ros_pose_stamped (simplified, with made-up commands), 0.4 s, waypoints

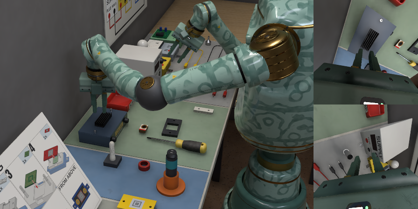R 416 -244 144, 50 0 -87, 87 -2 50, 35. L 573 130 108, 1 1 -100, -97 -25 -1, 20. Base. Camera 55 1294 900, 23 -82 -52, -96 -27 1
right_pose: {position: {x: 0.4158, y: -0.2442, z: 0.1440}, orientation: {x: 0.691, y: 0.676, z: 0.183, w: 0.181}}
right_gripper: {position: 0.0348}
left_pose: {position: {x: 0.5731, y: 0.1297, z: 0.1078}, orientation: {x: -0.789, y: 0.614, z: -0.002, w: 0.005}}
left_gripper: {position: 0.0195}
base: {forward: 0.0000, left: 0.0000, turn_left: 0.000}

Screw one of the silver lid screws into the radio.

right_pose: {position: {x: 0.4157, y: -0.2442, z: 0.1440}, orientation: {x: 0.691, y: 0.676, z: 0.183, w: 0.181}}
left_pose: {position: {x: 0.5740, y: 0.1496, z: 0.1072}, orientation: {x: -0.980, y: 0.201, z: -0.004, w: 0.003}}
base: {forward: 0.0000, left: 0.0001, turn_left: 0.000}
